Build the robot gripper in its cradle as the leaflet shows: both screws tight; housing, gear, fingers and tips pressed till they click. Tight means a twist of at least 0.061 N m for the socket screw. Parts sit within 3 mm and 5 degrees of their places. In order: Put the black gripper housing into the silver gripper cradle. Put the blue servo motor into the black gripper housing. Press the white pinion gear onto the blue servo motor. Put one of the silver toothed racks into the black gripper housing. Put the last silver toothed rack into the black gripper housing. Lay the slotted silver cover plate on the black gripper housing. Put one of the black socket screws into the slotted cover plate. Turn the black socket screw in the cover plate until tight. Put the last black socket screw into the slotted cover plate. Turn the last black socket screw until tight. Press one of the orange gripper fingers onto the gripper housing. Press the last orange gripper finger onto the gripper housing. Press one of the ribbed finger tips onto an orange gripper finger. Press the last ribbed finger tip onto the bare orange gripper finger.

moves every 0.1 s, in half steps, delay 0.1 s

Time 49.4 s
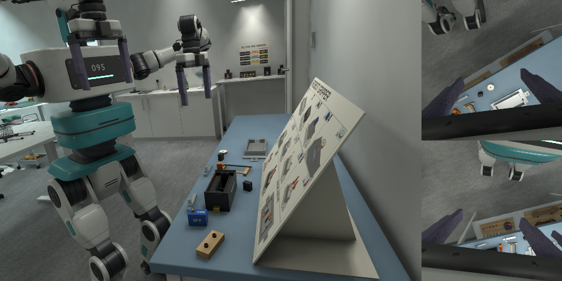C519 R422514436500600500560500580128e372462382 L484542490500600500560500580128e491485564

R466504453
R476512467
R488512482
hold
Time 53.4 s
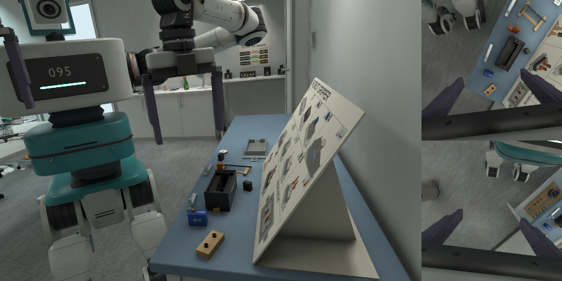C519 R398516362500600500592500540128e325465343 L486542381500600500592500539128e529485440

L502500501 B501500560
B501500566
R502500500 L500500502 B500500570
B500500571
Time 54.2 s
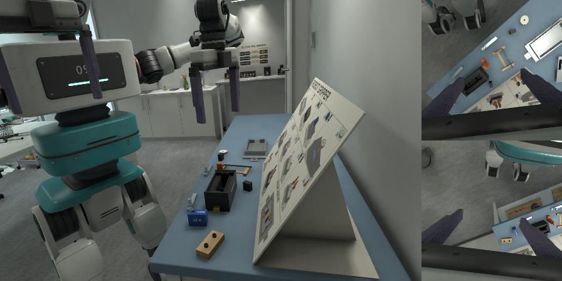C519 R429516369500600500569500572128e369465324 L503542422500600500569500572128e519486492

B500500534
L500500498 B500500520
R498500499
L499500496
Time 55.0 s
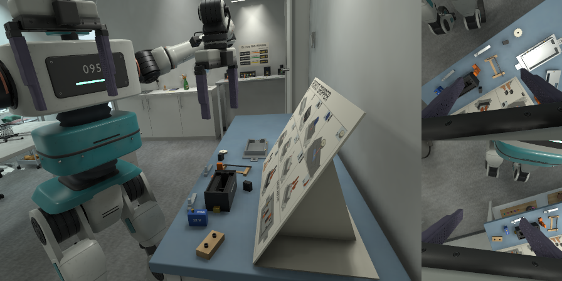C519 R435516372500600500563500578128e381466322 L504542431500600500563500578128e513485505

L493488446500526500460
L491490420500540500460
L489496404500554500500
L488508400500562498460
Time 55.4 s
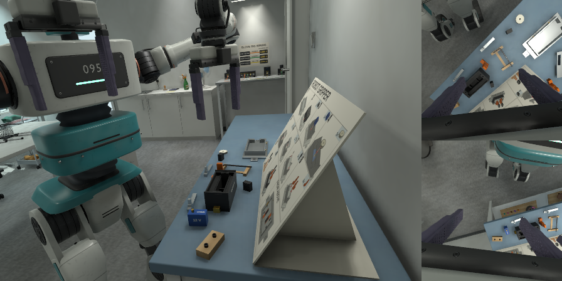C519 R435516372500600500563500578128e381465322 L502540415499600501583500556098e516482487

L489520404498564499481e502500407
L492544416498566500500e502514421
L494566432498566500500e503530436
L495586454498564499500e506544457
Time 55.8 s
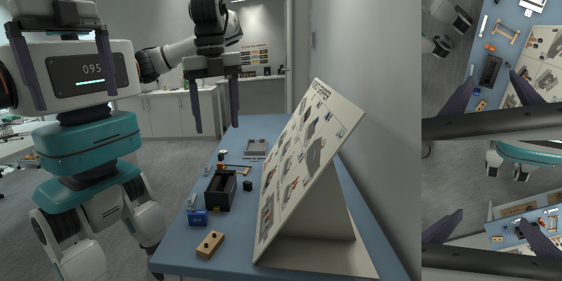C519 R435516372500600500563500578128e382465322 L500547398499600501599500515079e516483472

L497596472498558499500e506546476
L499580486498542499500
L501554496498524500500
L502528500498510500500
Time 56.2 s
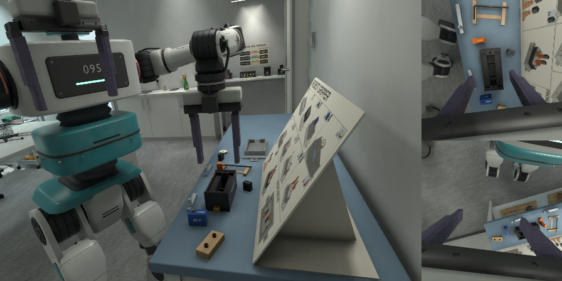C519 R435516372500600500563500578128e381466322 L499566392500600501597500476079e517494465

hold
hold
L498500500500500500500
hold
L500500500
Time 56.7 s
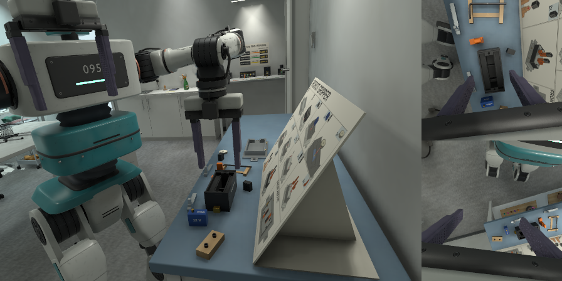C519 R435516372500600500563500578128e381466322 L499567392500600500597500475079e518494465

L500516500
L500544500
L500554500
L502544500
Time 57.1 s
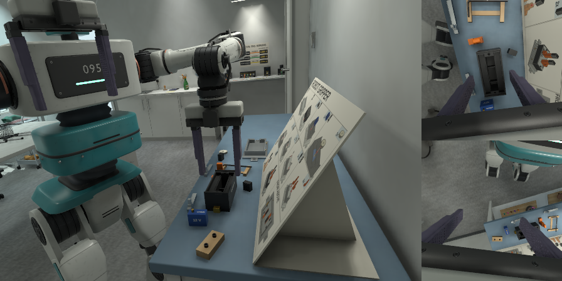C519 R435516372500600500563500578128e381466322 L499573392500600500597500475079e518497465

L500536500
L500534500
L500526500
L500516500
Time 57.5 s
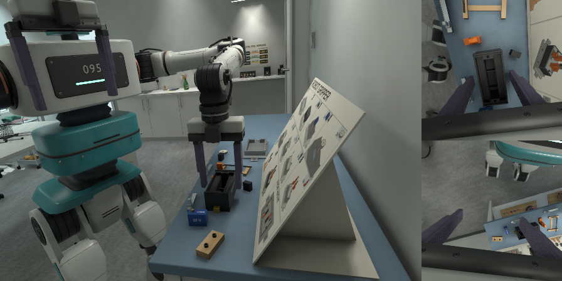C519 R435516372500600500563500578128e381466322 L499582392500600500597500475079e518502464

hold
hold
hold
L500500502500500498460
L500500500500500500460
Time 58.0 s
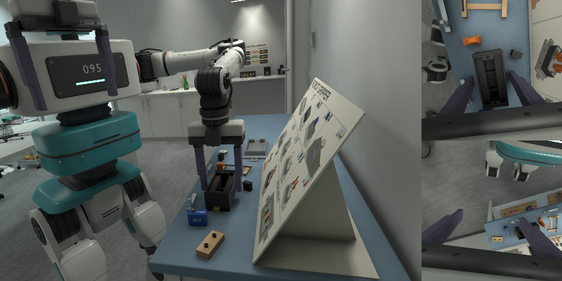C519 R435516372500600500563500578128e381466322 L499583392500600500597500475079e518503464

L500500500500500500460
hold
hold
L500500500500500500460
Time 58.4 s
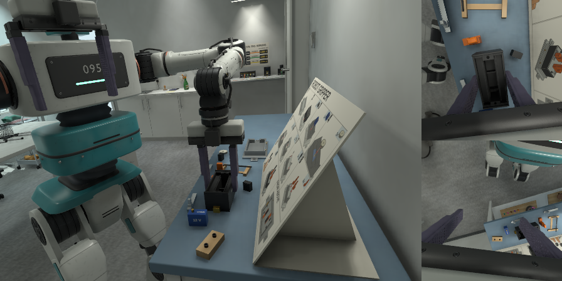C519 R435516372500600500563500578128e381466322 L499583392500600500597500475057e518503464

L500500500500500500490
L500500500500500500490
L500500500500500500490
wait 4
L500484500500496500500
L502464501500488500500e499476504
L503434505500472500500e498458509
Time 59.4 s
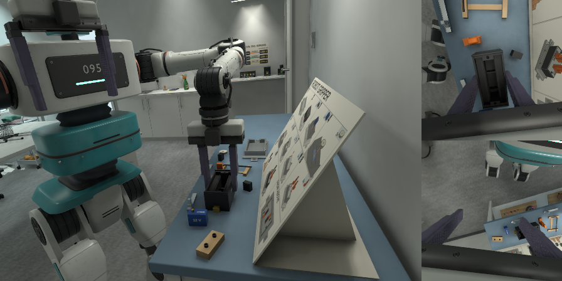C519 R435516372500600500563500578128e381466322 L499582392500600500597500476058e518502464

L502410510500456500500
L506400517500444500500
L512406526502440500500
L517416537502438501500
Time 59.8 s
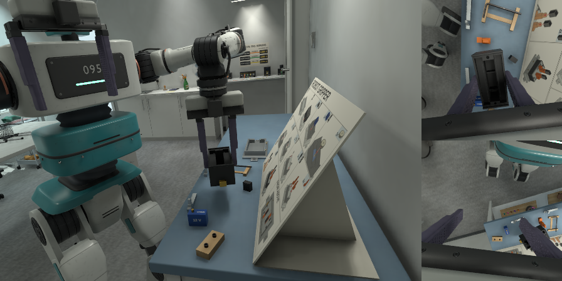C519 R435516372500600500563500578128e381466322 L500564394500600499600500507058e518493468

L520426547500436502500
L523440554500436500500e497472556
L527452559500438500500e494474559
L528462563500438500500e493484563
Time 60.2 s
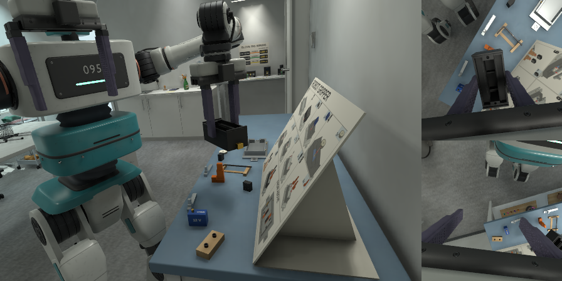C519 R435516372500600500563500578128e381466322 L505547404500600500585500553058e517485478

L528472565502436500500e493494563
L531480567502436500500e491498564
L531488569500438502500e489504566
L531494569500438502500e487510567
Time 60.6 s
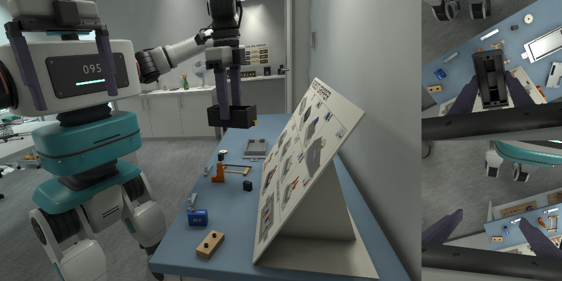C519 R435516372500600500563500578128e381466322 L512541420500600500545500590058e515484497

L529498569502436500500e484512563
L531498569502436500500e482514562
L531500569500438500500
L531504569500438500500
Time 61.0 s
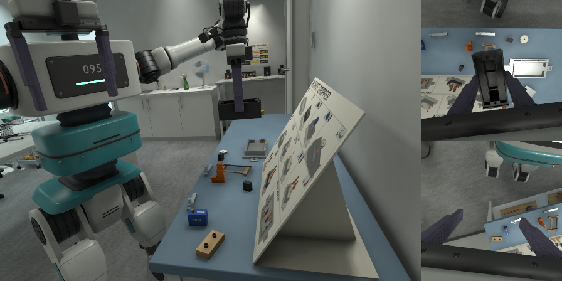C519 R435516372500600500563500578128e381466322 L519540436500600500497500600058e511487511

L531510571502438500500
L531518571502436500500
L530524571502436500500
L529536569500438500500
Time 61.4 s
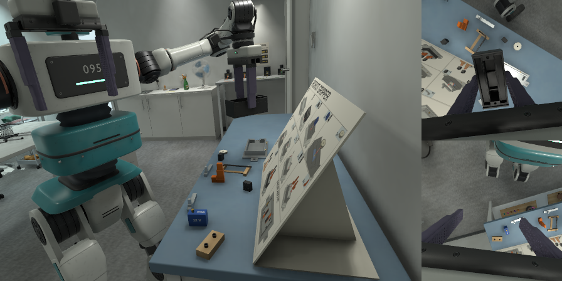C519 R435516372500600500563500578128e381466322 L526543449500600500456500590058e508492520

L530550563500438500500
L526566556502438500500
L520580547502440500500
L514588532500444498500
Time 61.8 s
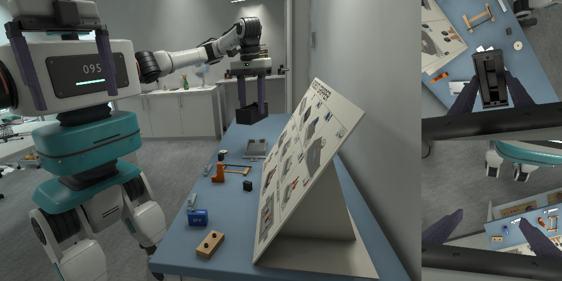C519 R435516372500600500563500578128e381466322 L532554463499600500419499559058e502500530

L509590519500450498500
L504568507500468500500
L501540504500486500500
L500516500
